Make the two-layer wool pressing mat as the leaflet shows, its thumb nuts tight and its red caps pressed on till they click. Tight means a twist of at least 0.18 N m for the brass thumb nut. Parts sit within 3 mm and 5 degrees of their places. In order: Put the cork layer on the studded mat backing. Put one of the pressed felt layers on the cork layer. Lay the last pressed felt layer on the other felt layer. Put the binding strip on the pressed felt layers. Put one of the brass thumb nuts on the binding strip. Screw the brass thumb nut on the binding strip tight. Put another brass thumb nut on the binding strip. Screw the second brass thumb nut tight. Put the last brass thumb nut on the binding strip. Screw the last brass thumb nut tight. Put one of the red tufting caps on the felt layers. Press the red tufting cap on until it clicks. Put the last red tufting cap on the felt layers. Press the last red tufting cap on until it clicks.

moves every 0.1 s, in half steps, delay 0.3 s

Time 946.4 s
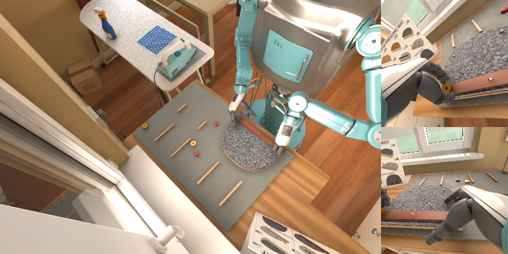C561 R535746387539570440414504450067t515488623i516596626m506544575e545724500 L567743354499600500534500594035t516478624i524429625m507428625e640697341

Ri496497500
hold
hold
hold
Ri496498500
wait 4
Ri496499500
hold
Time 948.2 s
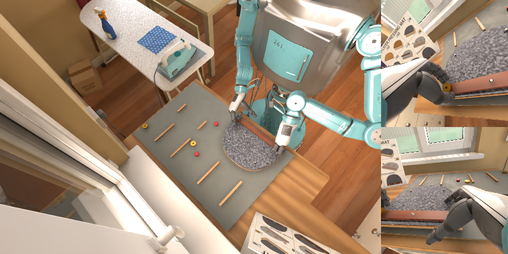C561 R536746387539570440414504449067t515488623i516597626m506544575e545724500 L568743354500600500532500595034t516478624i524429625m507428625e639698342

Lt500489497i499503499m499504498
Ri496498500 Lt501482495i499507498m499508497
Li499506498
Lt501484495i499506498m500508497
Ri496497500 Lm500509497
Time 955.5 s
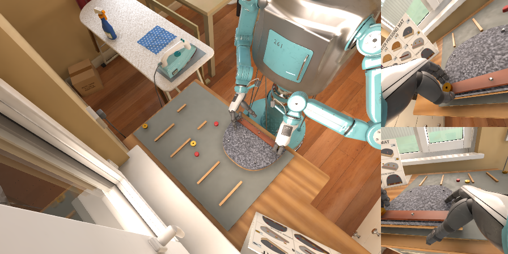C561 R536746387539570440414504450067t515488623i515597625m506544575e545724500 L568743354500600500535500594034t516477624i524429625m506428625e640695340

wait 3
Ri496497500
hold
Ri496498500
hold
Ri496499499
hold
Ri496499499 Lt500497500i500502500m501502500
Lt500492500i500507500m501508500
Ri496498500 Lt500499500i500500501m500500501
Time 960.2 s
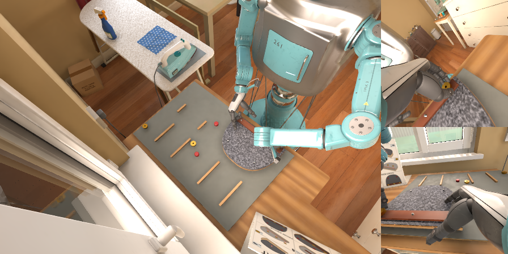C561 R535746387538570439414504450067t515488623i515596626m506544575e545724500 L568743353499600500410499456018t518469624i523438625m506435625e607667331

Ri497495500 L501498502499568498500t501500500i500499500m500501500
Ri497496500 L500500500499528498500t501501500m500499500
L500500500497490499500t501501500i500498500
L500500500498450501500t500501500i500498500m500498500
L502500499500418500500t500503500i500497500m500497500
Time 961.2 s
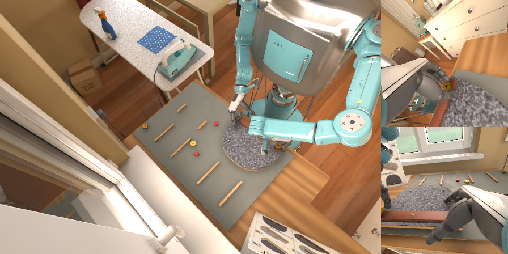C561 R535746387539570440414504450067t515488623i516596626m506544575e545724500 L568743354500600499404500472030t517475624i523432625m506428625e602666333

L500502500501396502500
L500500500501396502500t499500500
L501500502501394502500e591496488
L500500500501394502500
L500502500501396502500
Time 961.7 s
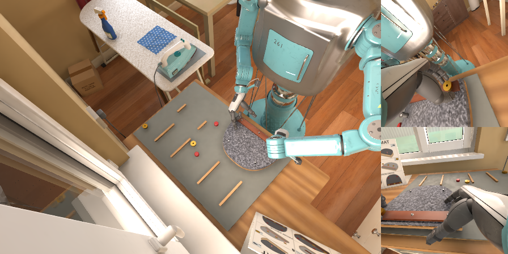C561 R535746387539570440414504450067t515488623i516596626m506544575e545724500 L568743354500600499468499405034t516478624i523428625m506428625e618668328

L500500500501400502500e582484502
L501500502500404500500
L498500501498410501500
L499502503499422503500
Ri496497500 L499500503502432504500
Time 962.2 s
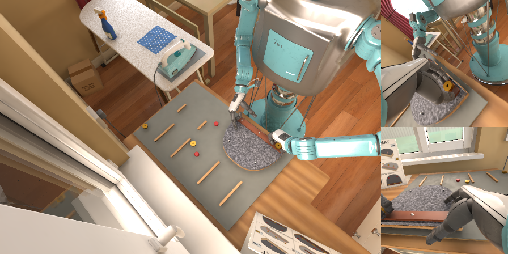C561 R536746387539570440414504450067t515488623i516596626m506544575e545724500 L568743354501600499558499419034t515478624i523428625m506428625e641666327

L499500503501434502500
L499500503500432500500
L498500501500430500500
L497500497501426502500
L497500497499412503500
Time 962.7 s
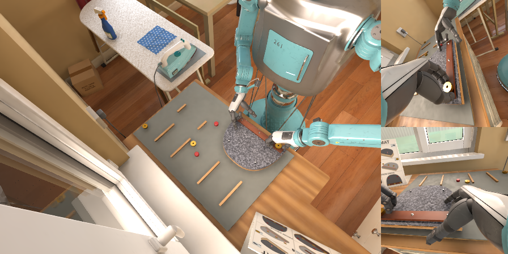C561 R536746387539570440414504450066t515488623i516595626m506544575e545724500 L568743354501600499596499473034t515478624i523428625m506428625e653664329

L497500497499400503500
L497498497499394503500
L497500497498392501500
L497500499498392501500e416576522
L497502499499400498500
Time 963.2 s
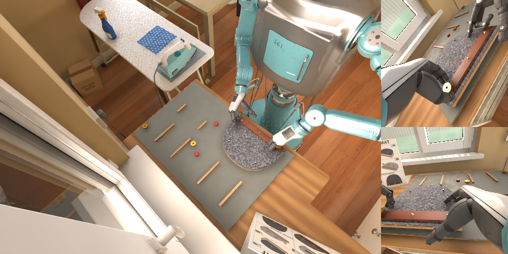C561 R536746387539570440414504450066t515488623i516595626m506544575e545724500 L568743354500600500587500549034t515478624i523428625m506428625e654676332

L500502500499424498500
L500502500499450498500
Ri496498500 L500502500499476498500
hold
L500502500499500498500
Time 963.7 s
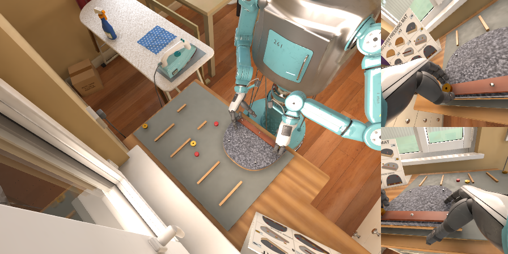C561 R536746387539570440414504450066t515488623i516595626m506544575e545724500 L568743354499600500523500597034t515478624i523428625m506428625e637693338

hold
Ri496498500
hold
Ri496499499
Ri495499499
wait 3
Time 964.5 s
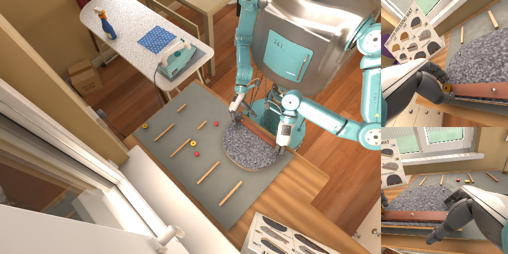C561 R536746387539570440414504450067t515488623i516596626m506544575e545724500 L568743354500600499517501599034t515478624i523428625m506428625e634696340

Ri496498500
hold
Ri496497500
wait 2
Ri497497500
Li500499500
Ri497497500 Lt500494500i500505500m500506500
Ri497496501 Lt500488500i500510500m500511500
L500500500t500489500i500511500m500511500
Lt500502500i500504500m500505500
Li500504500m500500499
Ri496497500 Lt501486496i500503499m500506497
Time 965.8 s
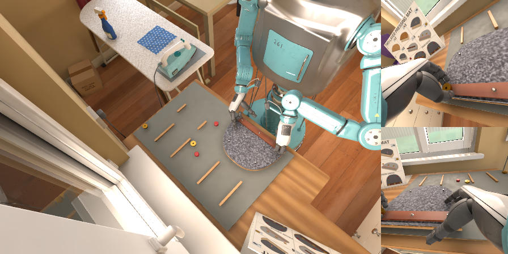C561 R536746387539570440414504450067t515488623i516596626m506544575e545724500 L568743354500600500517500599022t515473625i524435625m506436626e634696340

Ri496498499 Lt503469490i498510496m500514494
Ri496499499 Lt504461484i497515494m499519492
Ri496500499 Lt503467487i498512495m499518492
Lt502469487
L501500497500508500500t503465484i498514494m499520490
Ri496499500 L499500498500524500500t501471488i498510496m499517492
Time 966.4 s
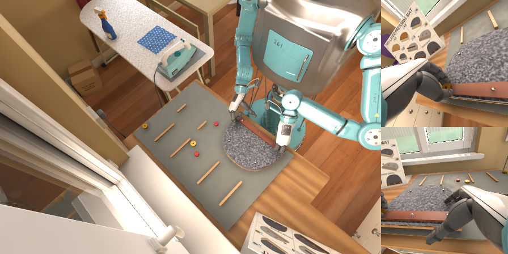C561 R536746387539570440414504450067t515488623i516595626m506544575e545724500 L568743354500600500517500599016t516470624i523441624m506436626e634696340

Ri496498500 L499500498500550500500t501469487i498511496m499518492e538462476
L499500498500580500500t501466485i498513495m500519491
L499500498502598499500t502463482i498515493m500521489
L502500499502604499500t502462481i497516493m500522489
L500500500500604500500t501462482i497515494e566424481
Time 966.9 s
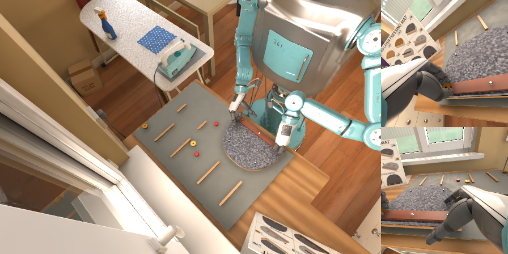C561 R536746387539570440414504449067t515488623i516596626m506544575e545724500 L567743354500600499534501594016t517469624i523441624m505437625e638692338

L501502497500604500500i497513495m503522489
L501500497502600499500t497467483m506523488
L501500497503590501500t494469484i498513494
L499500498503582501500t493470485i498513494m504521489e486450482
L501500493500574500500t499480490i499511496m499513495
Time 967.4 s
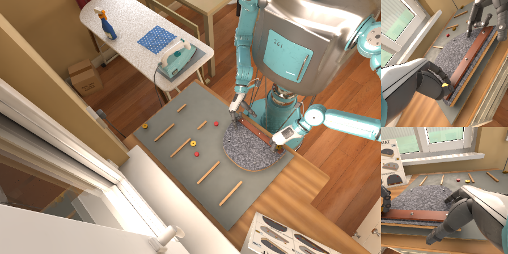C561 R536746387539569440414504449067t515488623i516596626m506544575e545724500 L568743354501600499595499530008t522463623i523444623m499438625e654674332

L501498493500568500500t502489495i499509497m501506498
L500500496502564499500t500518507i501496502m503491505
Ri495499500 L501500497502570499500m501492504
L501500497500578500500t498517506
Ri495499499 L501502497500558500500t498518506
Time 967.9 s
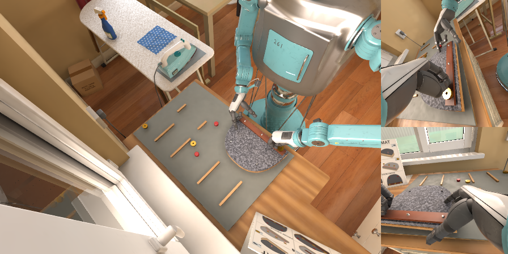C561 R536746386539569440414505449066t515488623i516595626m506544575e545724500 L568743354500600499591499459000t517448617i524444624m506449621e651663328

Ri495500499 L500502496502526499500t497520506
Ri494501499 L502504495t497521506
Lt497522506
R499500498500500500500i494501499 L499502498500500500500t497523505
Lt497523505
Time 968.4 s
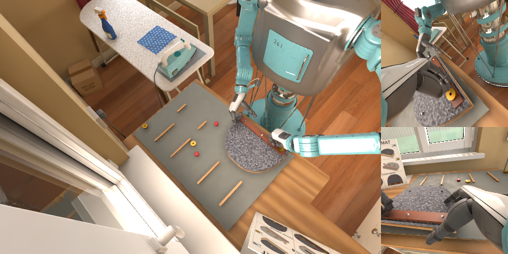C561 R536746386540569440414505449066t515488623i516594626m506544575e545724500 L567742355500600500560500420000t517454621i524441625m507441625e643663326

Ri496502499 Lt498522504
Ri498502499 Lt498518502
Ri499502499 L504506494
Ri500502499 Lt499513501
Lt500511501
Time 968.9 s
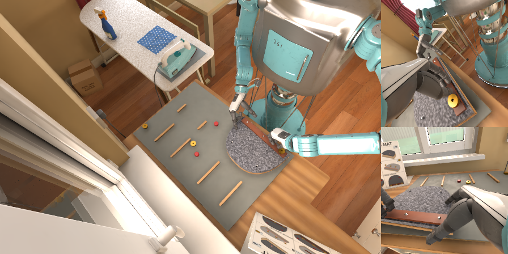C561 R536745386539569439414503448066t515488623i512595626m506544575e545724500 L567742355500600500560501420011t514467625i524441625m507441625e643663326

Ri501502500
R500504500i501501500 Lt501509501
Lt501508501
Ri501500500 Lt501507501
Ri501499501 Lt501505501
Lt502505501
Ri500498500 Lt502504501
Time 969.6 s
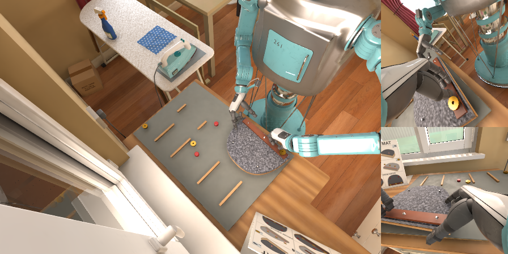C561 R536746386539569440414504449067t515488623i515597625m506544575e545724500 L567742355500600500560500420015t514470625i524441625m507441625e643663326

Lt502503501
Ri500499500 Lt502503501
Lt501502501
hold
Ri500499500 Lt500501500
hold
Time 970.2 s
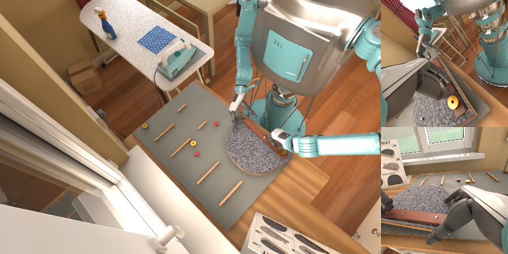C561 R536746386539569440414504449067t515488623i516596626m506544575e545724500 L567742355500600500560500420013t516469625i524441625m507441625e643663326

Lt500501500
Ri499498501 Lt500501500
Lt499500500
hold
Lt499499500
Ri500499500
Ri500500499
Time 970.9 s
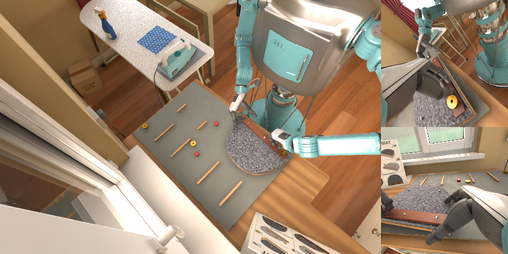C561 R536746386539569440414504449066t515488623i516595627m506544575e545724500 L567743355500600500560500420011t516467625i524441625m507441625e643664326

Ri499501499 Lt500499499
Ri499502499
hold
Ri499501500
Ri499500500
Ri499499500
hold
hold
hold
Ri500498501
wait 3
Ri499499500
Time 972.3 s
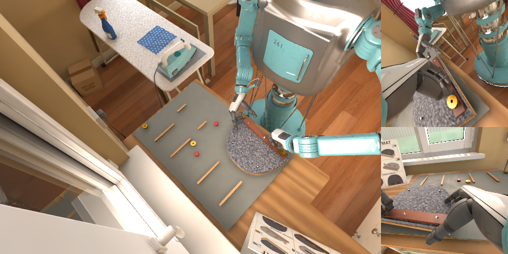C561 R536746386539569440414504449067t515488623i516596626m506544575e545724500 L567743355500600500560500420010t515466624i524441625m507441625e643664326

Ri499500500
hold
Ri499500499
Ri499501499
hold
Ri499501500
hold
Ri499500500
hold
hold
hold
Ri499499500
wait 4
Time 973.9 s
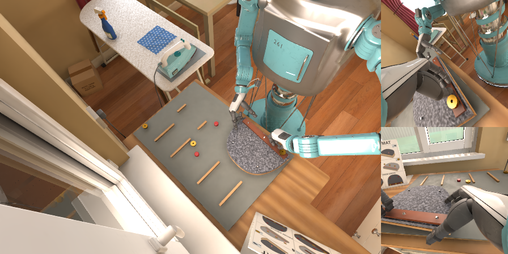C561 R536746386539569440414504449067t515488623i516596626m506544575e545724500 L567743354500600500560500420010t515466624i524441625m507441625e643664326

hold
hold
Ri500498500
hold
hold
Ri499498501
hold
Ri499497501
Ri499498500
hold
Ri499499500
Ri499500500
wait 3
Ri499500500
Ri499501500
hold
Ri499501499
Ri499502499
Ri499503499
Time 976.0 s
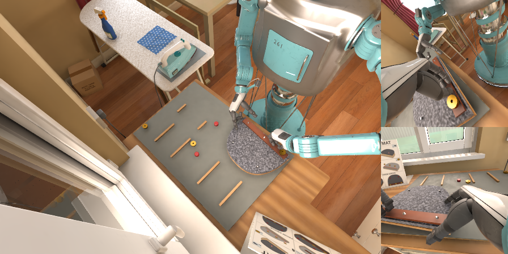C561 R536746386539569440414504449067t515488623i515596626m506544575e545724500 L567743355500600500560500420010t515466624i524441625m507441625e643664326

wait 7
Ri500500499
Ri500499500
hold
hold
Ri500498501
